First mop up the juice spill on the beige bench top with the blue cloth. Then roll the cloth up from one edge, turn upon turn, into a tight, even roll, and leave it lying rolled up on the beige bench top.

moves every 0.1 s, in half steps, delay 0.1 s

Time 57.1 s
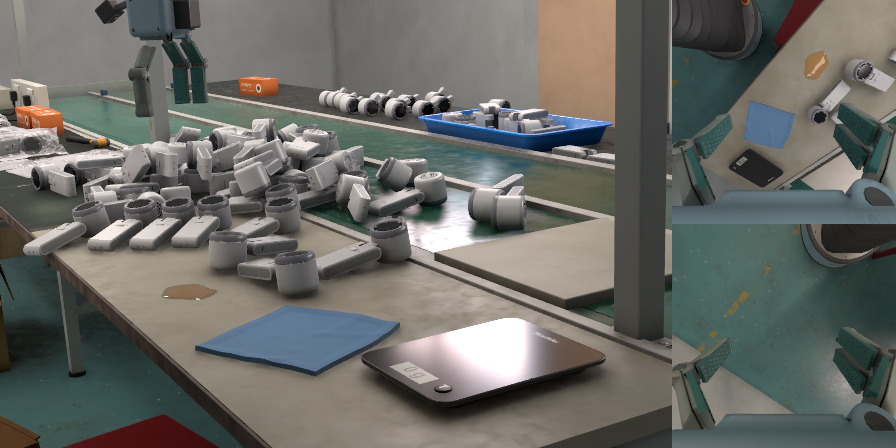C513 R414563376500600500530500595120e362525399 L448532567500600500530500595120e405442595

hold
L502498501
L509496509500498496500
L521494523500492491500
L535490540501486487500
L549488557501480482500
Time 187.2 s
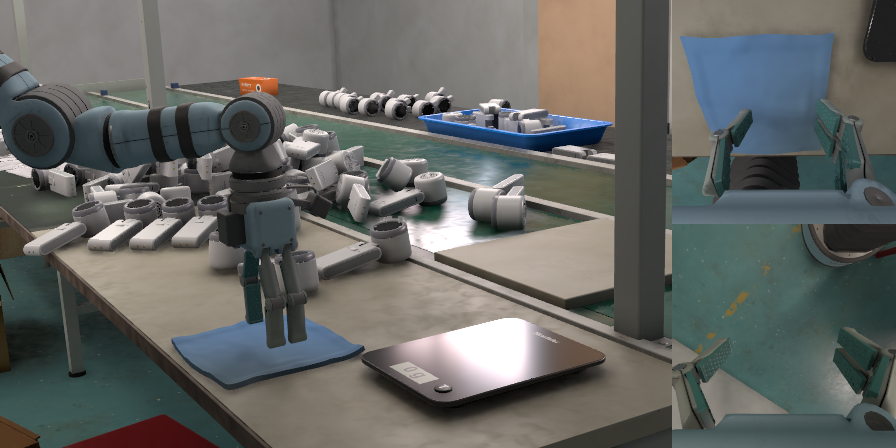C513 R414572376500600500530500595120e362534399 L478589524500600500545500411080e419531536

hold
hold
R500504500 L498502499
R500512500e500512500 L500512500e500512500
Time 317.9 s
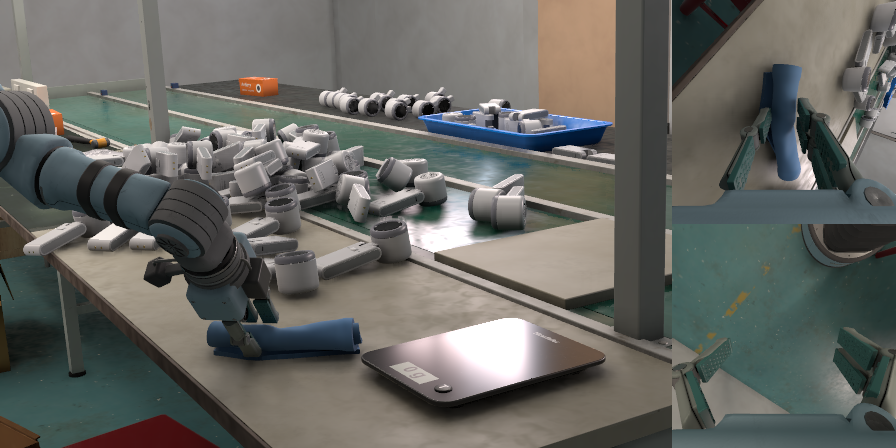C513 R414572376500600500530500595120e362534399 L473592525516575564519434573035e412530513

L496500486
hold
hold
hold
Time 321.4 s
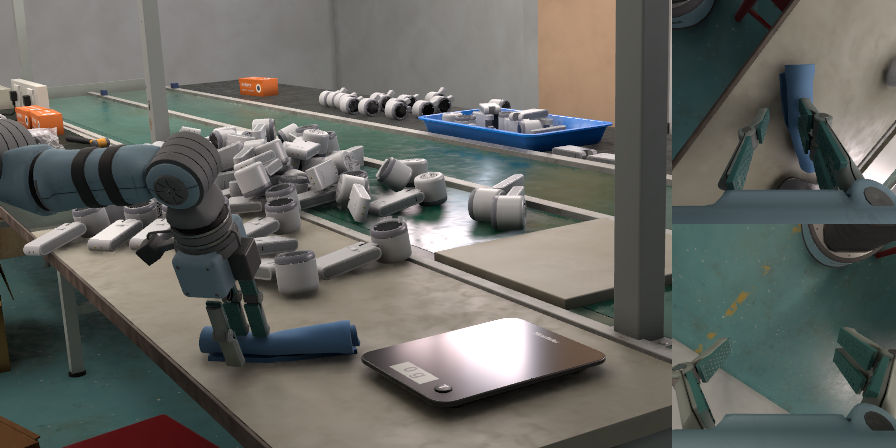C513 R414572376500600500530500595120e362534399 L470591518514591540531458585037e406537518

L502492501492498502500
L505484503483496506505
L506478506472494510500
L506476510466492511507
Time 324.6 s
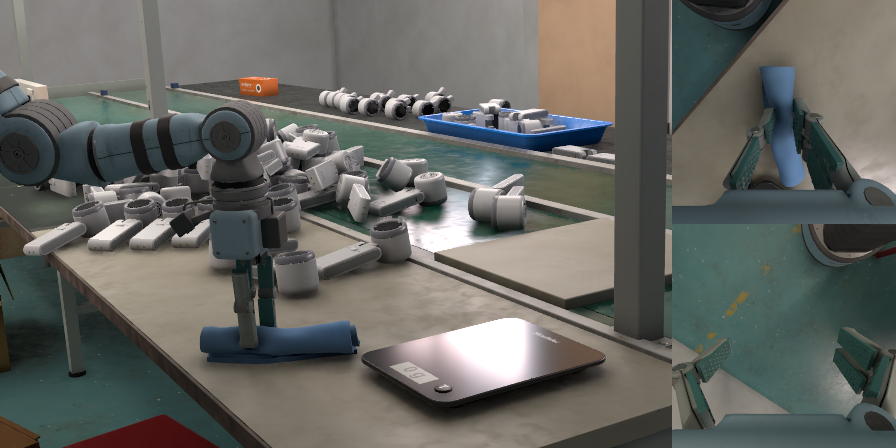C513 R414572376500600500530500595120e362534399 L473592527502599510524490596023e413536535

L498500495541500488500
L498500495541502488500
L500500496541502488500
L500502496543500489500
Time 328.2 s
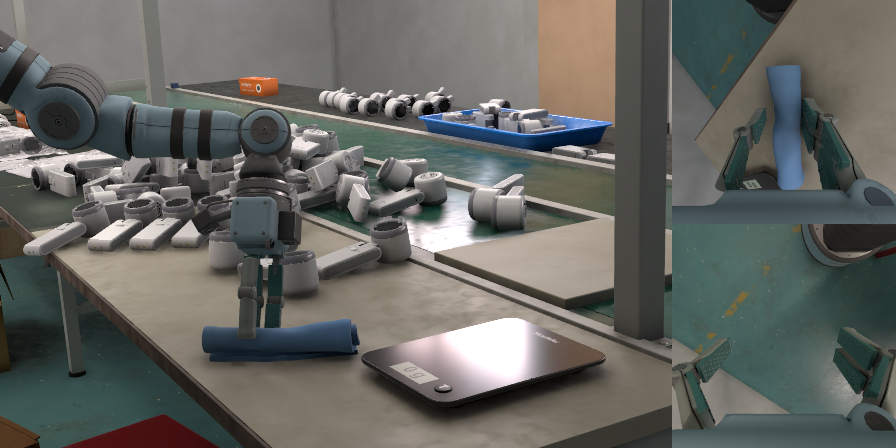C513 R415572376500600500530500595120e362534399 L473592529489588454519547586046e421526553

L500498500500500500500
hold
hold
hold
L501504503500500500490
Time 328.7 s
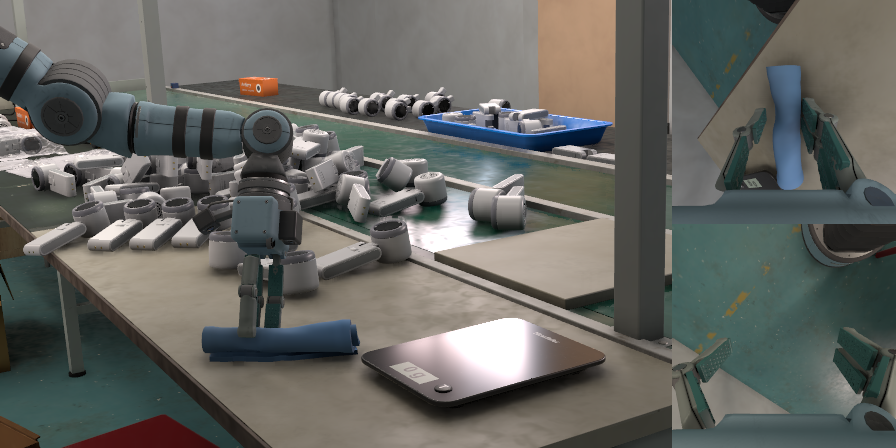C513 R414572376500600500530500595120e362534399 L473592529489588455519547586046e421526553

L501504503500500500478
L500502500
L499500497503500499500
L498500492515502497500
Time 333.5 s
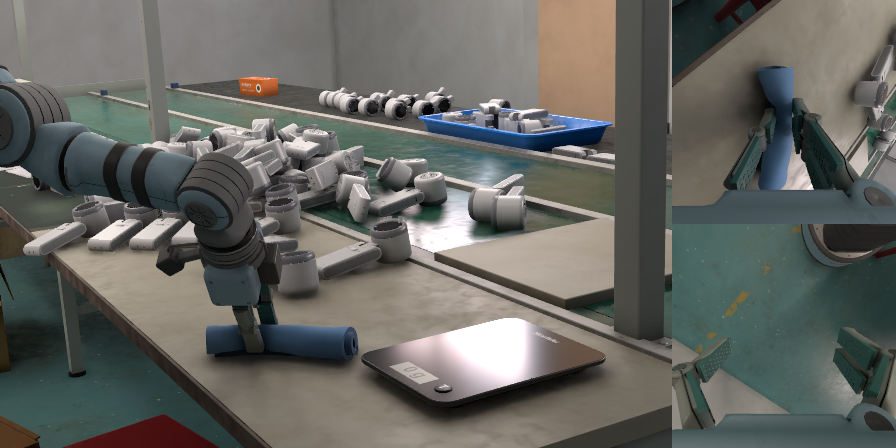C513 R414572376500600500530500595120e362534399 L473592527507582556512443582021e416528517

L503500504498492499500
L502500508498486499500
L506500510497482501500
L504500509497484501500
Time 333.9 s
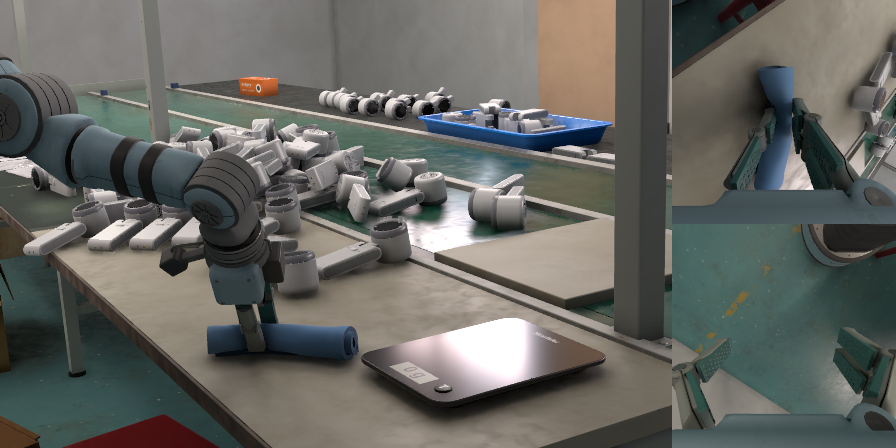C513 R414572376500600500530500595120e362534399 L474593528502583556504444583021e421522517

L501498507
L499500502498496499500
hold
L499500502
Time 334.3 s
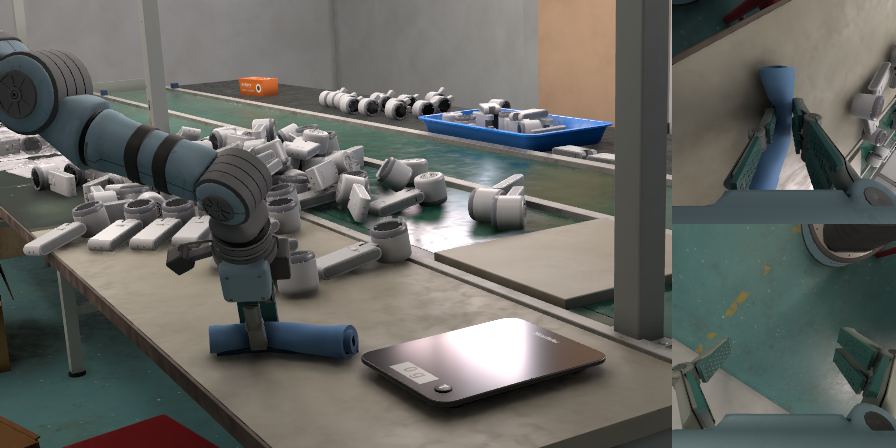C513 R414572376500600500530500595120e362534399 L474592529501584555501445584021e423519517

hold
hold
L499500493502510501500
L496500486502520501500
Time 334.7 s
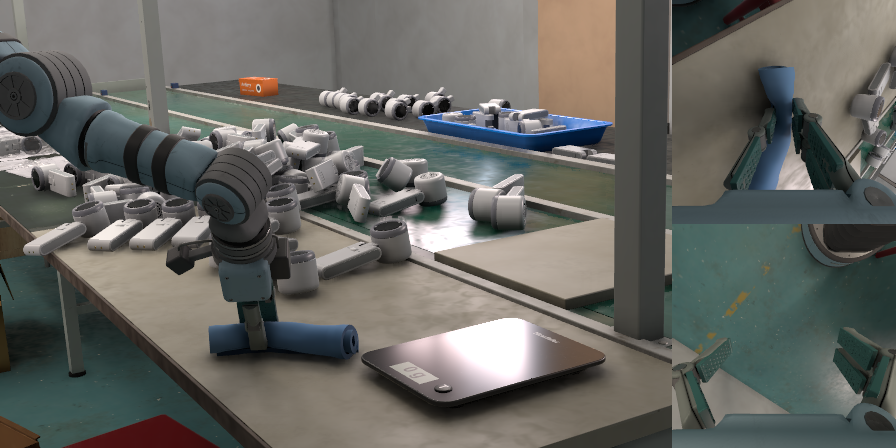C513 R414572376500600500530500595120e362534399 L474592529502583555503445583021e422521517

L494500483503524499500
L493500484503522499500
L495500484503520499500
L496502486502518501500
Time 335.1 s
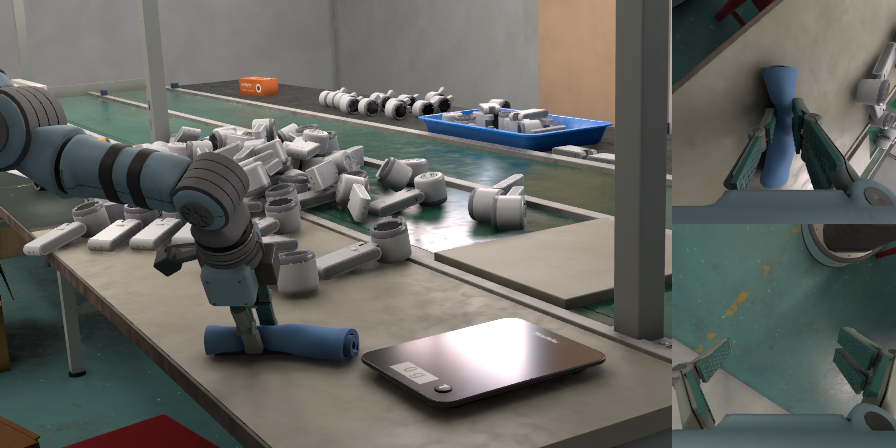C513 R414572376500600500530500595120e362534399 L473592525511583555517444581021e414530516

L498502492500510500500
hold
hold
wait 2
L498494499485498503511
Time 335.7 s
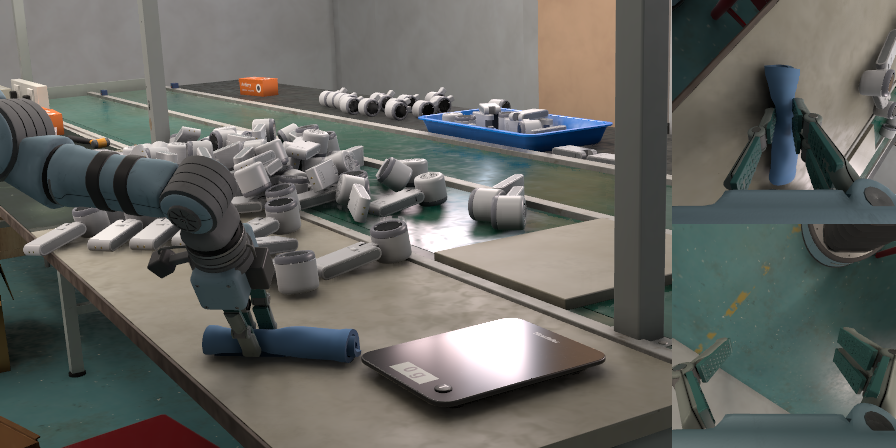C513 R414572376500600500530500595120e362534399 L473593524513583555519444580021e412532516

L498490499470498509525
L501492503463498509500
L503494506462498511539
L508496507460498510500
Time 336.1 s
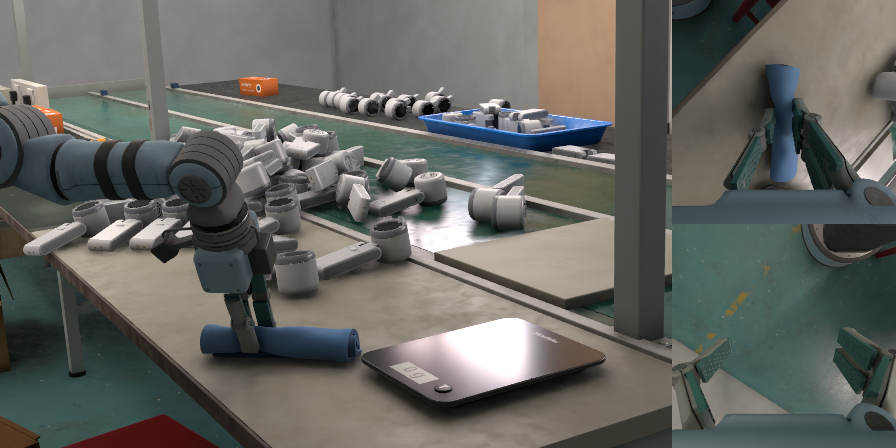C513 R414572376500600500530500595120e362534399 L473591524508592538520461590025e412535523

L519496503460500510537
L540496497461500508500
L557494493464500507500
L544494495476500505500
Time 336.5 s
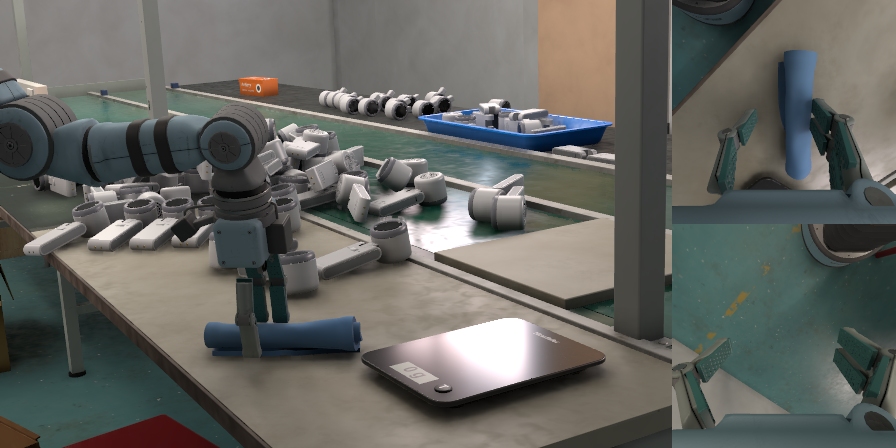C513 R414572376500600500530500595120e362534399 L478591524502599512522488597068e421527532

hold
hold
hold
L499500502498500499500
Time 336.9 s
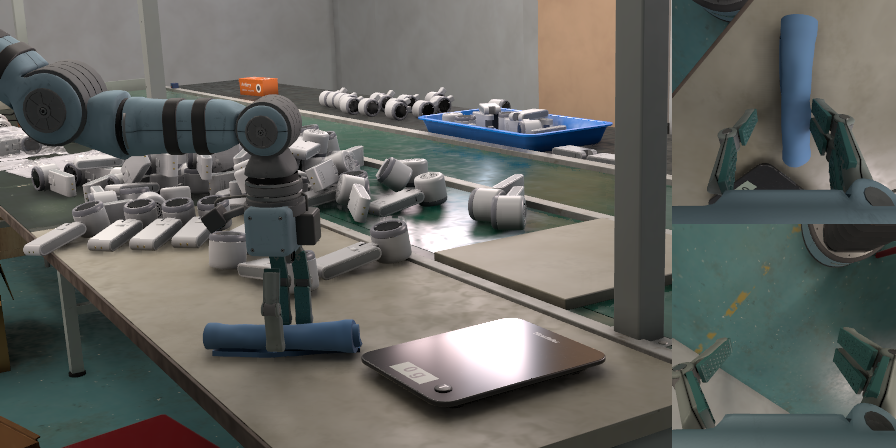C513 R414572376500600500530500595120e362534399 L482590523500600505522495597068e423524532

hold
hold
L502492505500500500506
L502478508
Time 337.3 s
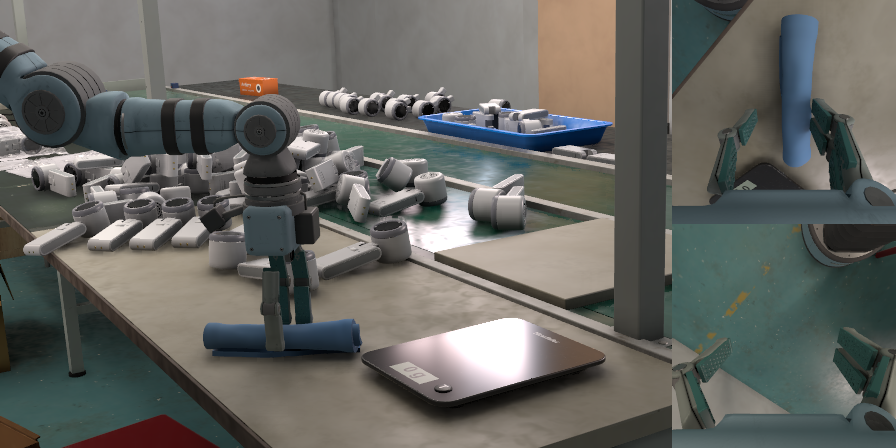C513 R415572376500600500530500595120e362534399 L482590524501600504522496597069e423525533

L501452510
L500426509
L501406510
L505398512
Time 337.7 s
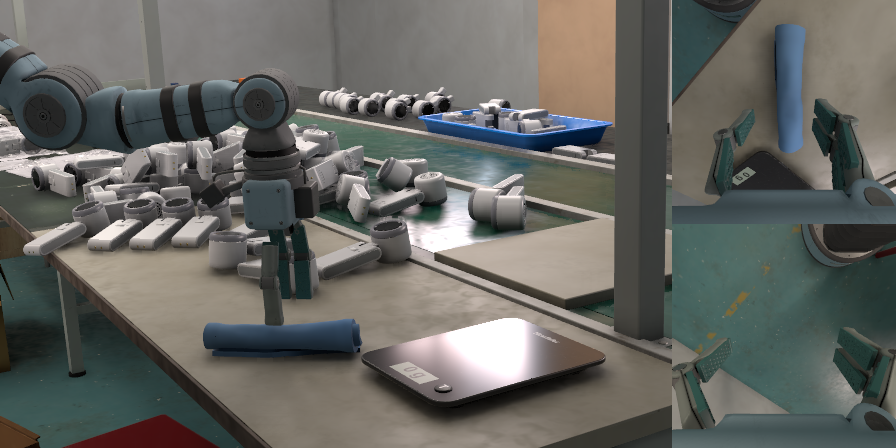C513 R414572376500600500530500595120e362534399 L483578526501600504522496597075e423525535

L505406516
L504420518
L503454511
L500482504
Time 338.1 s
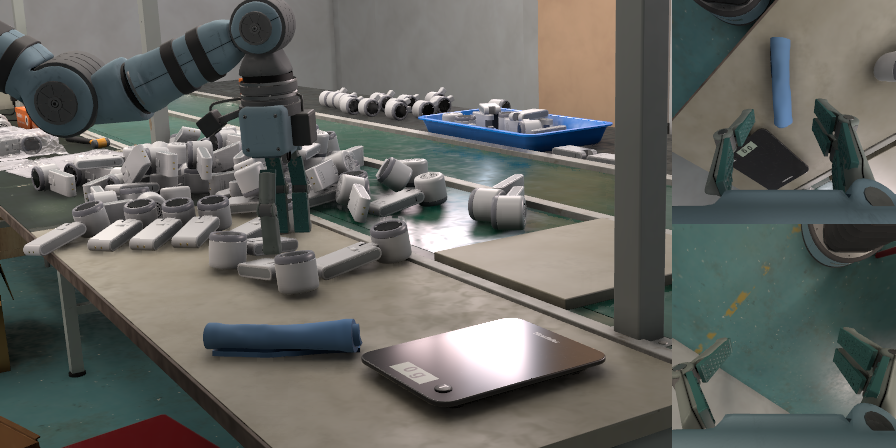C513 R414572376500600500530500595120e362534399 L483560529501600504522496597074e426521537

hold
hold
hold
hold
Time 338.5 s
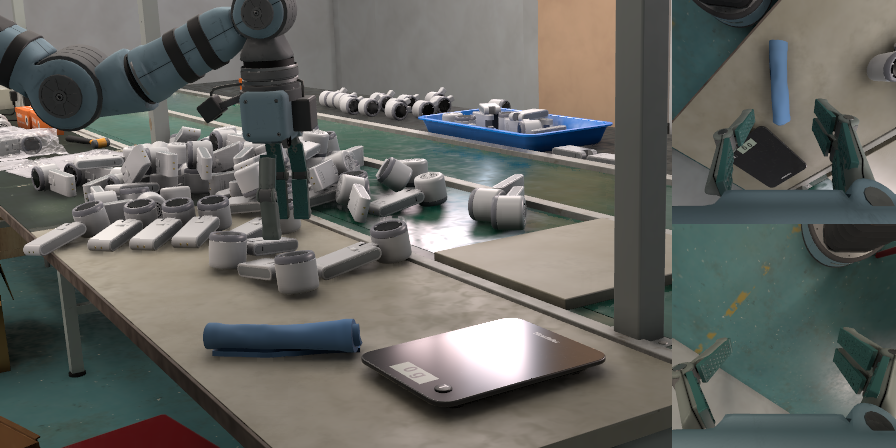C513 R414572376500600500530500595120e362534399 L483560529501600504522496597074e427520537

hold
hold
hold
hold
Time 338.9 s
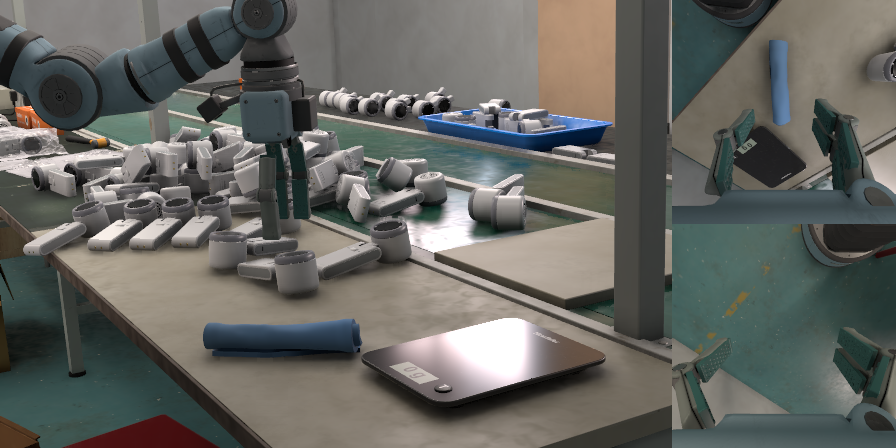C513 R414572376500600500530500595120e362534399 L483560529501600504522496597074e427520537

hold
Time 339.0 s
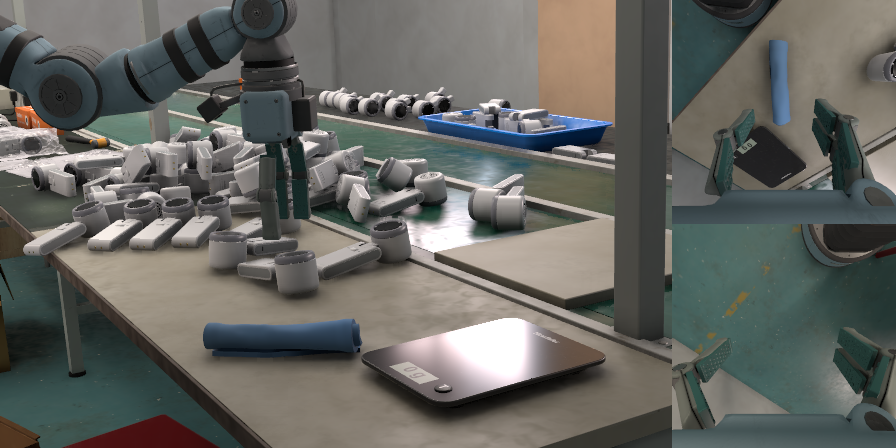C513 R414572376500600500530500595120e362534399 L483560529501600504522496597074e427520537

hold
hold
hold
hold
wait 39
done
